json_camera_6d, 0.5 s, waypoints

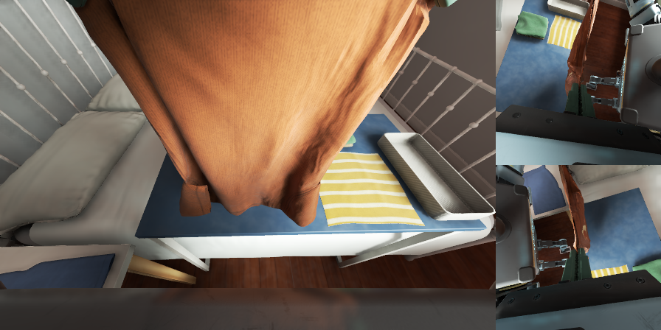R 134 -125 109, -58 53 63, 0 -77 64, 3. L -116 -125 108, 58 52 63, 1 77 -64, 3. Base. Head 0 52. Camera 1232, 0 -62 -78
{"right": {"position": [0.134, -0.125, 0.109], "rotation": [-0.818, -0.367, -0.444, -0.004, -0.767, 0.642], "gripper": 0.003}, "left": {"position": [-0.116, -0.125, 0.108], "rotation": [0.817, -0.374, -0.438, 0.008, 0.768, -0.641], "gripper": 0.003}, "base": [0.000, 0.000, 0.000], "head": [0.000, 0.899]}

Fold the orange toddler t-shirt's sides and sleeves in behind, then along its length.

{"right": {"position": [0.137, -0.105, 0.116], "rotation": [-0.818, -0.380, -0.432, -0.004, -0.747, 0.665], "gripper": 0.003}, "left": {"position": [-0.114, -0.104, 0.115], "rotation": [0.817, -0.387, -0.427, 0.008, 0.748, -0.663], "gripper": 0.004}, "base": [0.000, 0.000, 0.000], "head": [0.000, 0.899]}
